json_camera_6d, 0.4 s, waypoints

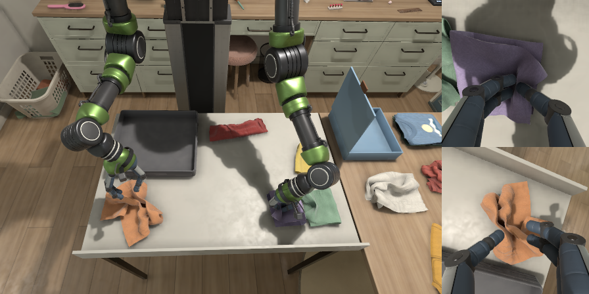R -292 136 788, -2 83 56, -89 25 -39, 32, tips 0 -25 145, 12 24 146, -12 24 146. L 211 210 886, -4 56 83, -99 9 -10, 1, tips 0 9 146, 12 -7 146, -12 -10 147. Base. Camera 868, 3 -55 -83
{"right": {"position": [-0.292, 0.136, 0.788], "rotation": [0.462, 0.508, -0.727, -0.887, 0.246, -0.391], "gripper": 0.032, "thumb": [0.000, -0.025, 0.145], "index": [0.012, 0.024, 0.146], "middle": [-0.012, 0.024, 0.146]}, "left": {"position": [0.211, 0.210, 0.886], "rotation": [0.131, 0.827, -0.547, -0.991, 0.089, -0.103], "gripper": 0.001, "thumb": [0.000, 0.009, 0.146], "index": [0.012, -0.007, 0.146], "middle": [-0.012, -0.010, 0.147]}, "base": [0.000, 0.000, 0.000]}

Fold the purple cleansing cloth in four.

{"right": {"position": [-0.291, 0.136, 0.788], "rotation": [0.462, 0.508, -0.727, -0.887, 0.247, -0.391], "gripper": 0.032, "thumb": [0.000, -0.025, 0.145], "index": [0.012, 0.025, 0.146], "middle": [-0.012, 0.024, 0.146]}, "left": {"position": [0.210, 0.211, 0.886], "rotation": [0.134, 0.822, -0.553, -0.990, 0.091, -0.104], "gripper": 0.017, "thumb": [0.000, 0.021, 0.145], "index": [0.012, -0.021, 0.146], "middle": [-0.012, -0.022, 0.146]}, "base": [0.000, 0.000, 0.000]}
